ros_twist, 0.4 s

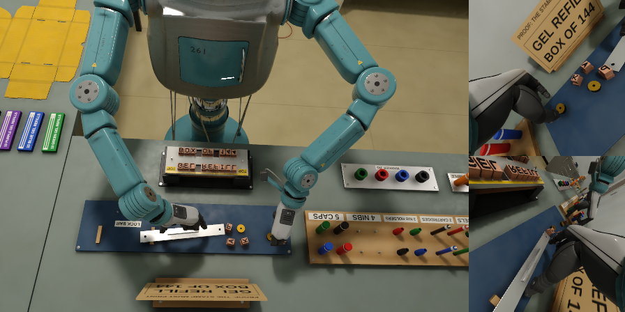R 599 -62 55, 17 -3 -99, -13 99 -5, 72, tips 15 -12 123, 15 106 124, 6 44 74. L 608 195 54, 0 0 -100, -99 17 0, 20, tips 15 -23 125, 15 -71 126, 7 -44 74. Base. Camera 860 -15 1017, -46 9 -89, 0 100 10

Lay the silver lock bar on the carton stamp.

right_twist: {linear: {x: 0.000, y: 0.000, z: -0.005}, angular: {x: 0.00, y: 0.00, z: 0.00}}
right_gripper: {position: 0.068}
right_thumb: {thumb_x: 0.000, thumb_y: 0.007, thumb_z: 0.002}
right_index: {index_x: 0.000, index_y: -0.008, index_z: 0.002}
right_middle: {middle_x: 0.000, middle_y: 0.000, middle_z: 0.000}
left_twist: {linear: {x: 0.000, y: 0.000, z: 0.000}, angular: {x: 0.00, y: 0.00, z: 0.00}}
left_gripper: {position: 0.020}
left_thumb: {thumb_x: 0.000, thumb_y: 0.000, thumb_z: 0.000}
left_index: {index_x: 0.000, index_y: 0.000, index_z: 0.000}
left_middle: {middle_x: 0.000, middle_y: 0.000, middle_z: 0.000}
cmd_vel: {linear: {x: 0.000, y: 0.000}, angular: {z: 0.000}}
